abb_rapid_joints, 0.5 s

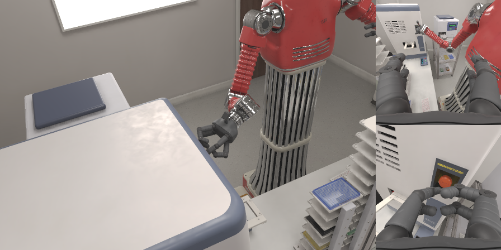R joints 9 23 28 108 -33 -70 118, 432 -719 1301, 32 -91 -26, -90 -38 24, 0, tips 0 0 147, 18 11 108, -18 11 108, -18 -12 108. L joints 41 43 -18 121 -56 78 -129, 354 94 1470, -21 -93 -29, -97 23 -1, 126, tips 18 74 147, 18 -74 147, -18 -74 147, -18 74 147. Torso joints 738. Camera 1167 -1024 2047, -74 26 -62, 40 91 -9
T_ROB_R: MoveAbsJ [8.9,23.3,27.7,108.0,-33.0,-69.6,117.9], vmax, fine, tool0;
T_ROB_R: g_MoveTo 0.0;
T_ROB_R: Set_thumb [0.4,-0.4,146.8];
T_ROB_R: Set_index [18.4,11.1,108.2];
T_ROB_R: Set_middle [-18.4,11.4,108.4];
T_ROB_R: Set_ring [-18.4,-11.5,107.9];
T_ROB_L: MoveAbsJ [40.8,43.2,-18.2,120.6,-55.6,77.9,-129.1], vmax, fine, tool0;
T_ROB_L: g_MoveTo 126.1;
T_ROB_L: Set_thumb [18.4,74.0,146.6];
T_ROB_L: Set_index [18.4,-74.1,146.5];
T_ROB_L: Set_middle [-18.4,-74.1,146.5];
T_ROB_L: Set_ring [-18.4,74.1,146.5];
Set_torso [738.2];

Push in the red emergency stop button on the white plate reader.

T_ROB_R: MoveAbsJ [11.3,23.2,28.0,103.4,-35.9,-69.3,120.0], vmax, fine, tool0;
T_ROB_R: Set_thumb [0.4,-0.3,146.8];
T_ROB_R: Set_index [18.4,11.0,108.1];
T_ROB_R: Set_middle [-18.4,11.5,108.4];
T_ROB_R: Set_ring [-18.4,-11.5,108.4];
T_ROB_L: MoveAbsJ [40.8,43.2,-18.2,120.6,-55.5,77.9,-129.1], vmax, fine, tool0;
